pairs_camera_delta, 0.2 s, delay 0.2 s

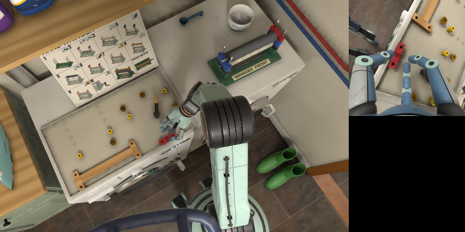R -31 59 1079, -49 52 70, -52 -82 24, 26, tips 0 -39 146, 10 6 146, -10 5 146. Base. Camera 1125, 0 -29 -96

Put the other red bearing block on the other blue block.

position x=-3 y=+19 z=+26 rotation rx=+0.0 ry=+0.0 rz=-0.1 grip=-1 thumb thumb_x=+0 thumb_y=+0 thumb_z=+0 index index_x=+0 index_y=+0 index_z=+0 middle middle_x=+0 middle_y=+0 middle_z=+0 | base forward=+0 left=+0 turn_left=+0.0
